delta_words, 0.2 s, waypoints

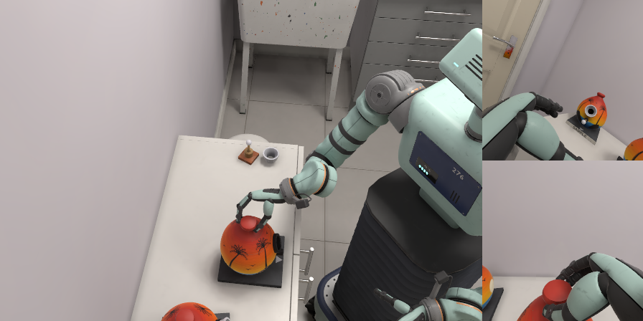R 17 999 598, -43 72 -55, -86 -13 49, 31, tips 13 17 105, 18 63 106, 3 59 105. L 291 1041 401, -84 26 47, 51 11 85, 81, tips 13 10 103, 18 -89 104, 3 -89 105. Base. Camera 1188, 0 78 62, 100 0 0

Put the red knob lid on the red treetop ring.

R right 0 open 5t500497500i500503500m500503500 L right 0 B500500500
